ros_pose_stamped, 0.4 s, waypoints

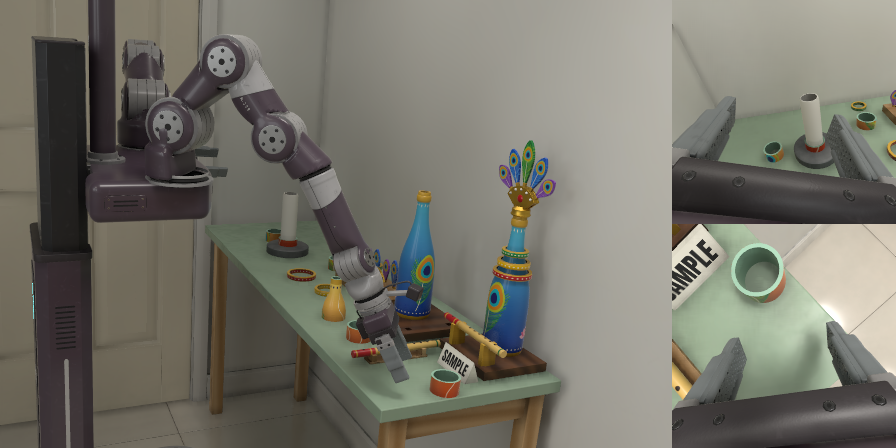R 436 -461 752, 41 -26 -87, -54 -84 0, 83. L 313 458 977, 100 5 -7, 2 -93 -38, 94. Base. Camera -240 -1552 1356, 41 88 -25, 91 -41 7
right_pose: {position: {x: 0.4364, y: -0.4606, z: 0.7520}, orientation: {x: 0.928, y: -0.274, z: 0.241, w: 0.070}}
right_gripper: {position: 0.0834}
left_pose: {position: {x: 0.3134, y: 0.4585, z: 0.9773}, orientation: {x: -0.721, y: 0.122, z: -0.666, w: 0.149}}
left_gripper: {position: 0.0940}
base: {forward: 0.0000, left: 0.0000, turn_left: 0.000}

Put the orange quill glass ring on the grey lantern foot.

right_pose: {position: {x: 0.4417, y: -0.4709, z: 0.7659}, orientation: {x: 0.913, y: -0.158, z: 0.372, w: 0.063}}
left_pose: {position: {x: 0.3140, y: 0.4584, z: 0.9765}, orientation: {x: -0.721, y: 0.122, z: -0.665, w: 0.150}}
